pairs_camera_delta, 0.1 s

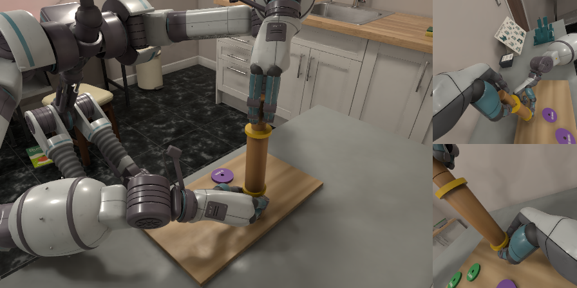R 83 120 781, 48 -1 88, 84 30 -45, 11, tips 22 35 153, 23 78 155, 9 56 79. L 89 -69 669, -1 83 56, 15 -55 82, 27, tips 22 -34 152, 34 -86 154, 8 -77 154. Camera 1411, 2 -84 -55

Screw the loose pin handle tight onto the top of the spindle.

R: position x=+0 y=+1 z=+1 rotation rx=+0.1 ry=-0.1 rz=+0.2 grip=-11 thumb thumb_x=+5 thumb_y=+32 thumb_z=-11 index index_x=+5 index_y=-28 index_z=-10 middle middle_x=+0 middle_y=+0 middle_z=+0 | L: position x=-1 y=+0 z=-2 rotation rx=-0.1 ry=-18.9 rz=-12.2 grip=+18 thumb thumb_x=+0 thumb_y=+8 thumb_z=+0 index index_x=-1 index_y=-6 index_z=+1 middle middle_x=+1 middle_y=-13 middle_z=+0
